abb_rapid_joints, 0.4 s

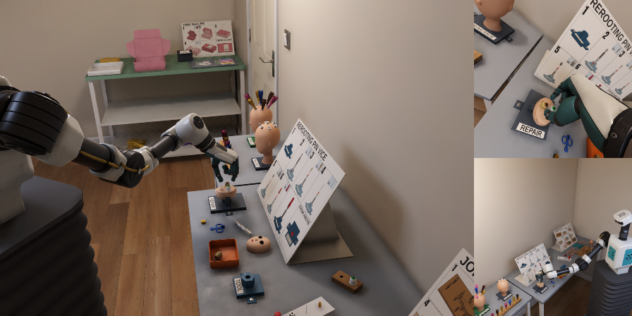R joints 45 -8 44 -40 -74 69, 638 -240 98, 0 0 -100, 52 -85 0, 14, tips 15 26 124, 15 67 126, 7 44 73, -10 41 64, -21 39 59. Torso joints 414. Base. Camera -492 -878 778, 80 42 -42, 45 -89 -4
MoveAbsJ [44.9,-7.6,44.5,-40.0,-74.2,69.3], vmax, fine, tool0;
g_MoveTo 14.0;
Set_thumb [15.2,26.4,124.3];
Set_index [15.1,67.1,125.7];
Set_middle [6.6,43.8,72.8];
Set_ring [-10.1,41.4,64.1];
Set_little [-21.4,39.2,58.9];
Set_torso [413.7];
Set_base [0.0,0.0,0.0];

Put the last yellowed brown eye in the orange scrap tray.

MoveAbsJ [47.0,-7.6,36.8,-41.3,-71.6,75.4], vmax, fine, tool0;
g_MoveTo 1.8;
Set_thumb [15.2,34.4,124.3];
Set_index [16.0,61.1,125.7];
Set_middle [6.6,43.3,74.0];
Set_ring [-10.1,40.4,66.3];
Set_little [-21.0,39.2,59.1];
Set_base [0.1,0.1,0.0];
